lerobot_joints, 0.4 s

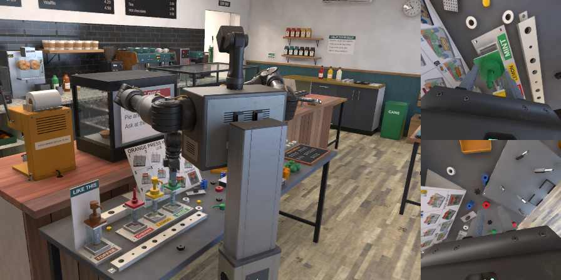R joints 104 33 -123 86 -65 14 -12, 581 -318 272, 0 1 -100, -42 -91 -1, 32. L joints 92 8 -123 111 -59 -9 -92, 416 93 166, 1 0 -100, -98 21 -1, 53. Torso joints 912. Base. Camera -1046 704 856, 84 -46 -29, -48 -88 3
{"right_j1.pos": 104.4, "right_j2.pos": 33.1, "right_j3.pos": -123.3, "right_j4.pos": 86.4, "right_j5.pos": -64.8, "right_j6.pos": 13.6, "right_j7.pos": -12.1, "right_grip.pos": 29, "left_j1.pos": 92.4, "left_j2.pos": 8.1, "left_j3.pos": -122.8, "left_j4.pos": 111.4, "left_j5.pos": -58.7, "left_j6.pos": -9.4, "left_j7.pos": -92.2, "left_grip.pos": 48, "t1.pos": 911.5, "forward.pos": 0.0, "left.pos": 0.0, "turn_left.pos": 0.0}

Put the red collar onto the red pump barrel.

{"right_j1.pos": 104.4, "right_j2.pos": 33.1, "right_j3.pos": -123.3, "right_j4.pos": 86.4, "right_j5.pos": -64.8, "right_j6.pos": 13.6, "right_j7.pos": -12.1, "right_grip.pos": 29, "left_j1.pos": 99.7, "left_j2.pos": 9.5, "left_j3.pos": -118.4, "left_j4.pos": 117.3, "left_j5.pos": -62.0, "left_j6.pos": -3.6, "left_j7.pos": -87.7, "left_grip.pos": 48, "t1.pos": 911.5, "forward.pos": -0.1, "left.pos": 0.0, "turn_left.pos": 0.0}
